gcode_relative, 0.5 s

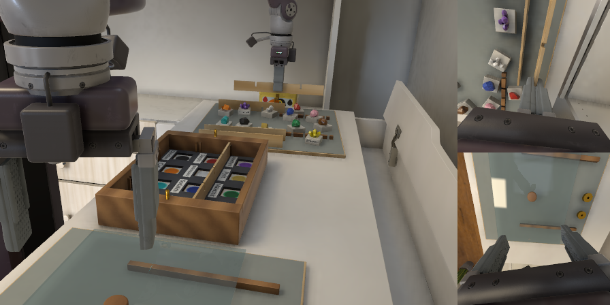R 341 -479 172, 0 0 -100, 96 27 0, 94. L 400 517 81, 0 0 -100, -3 100 0, 3. Base. Camera 519 -747 361, -19 91 -37, 98 22 2

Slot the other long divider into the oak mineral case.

T1 G91 G1 X0.0 Y-0.3 Z-0.2
T2 G91 G1 X-22.9 Y-108.3 Z18.9 A-0.3 B0.2 C-17.1 S0.2
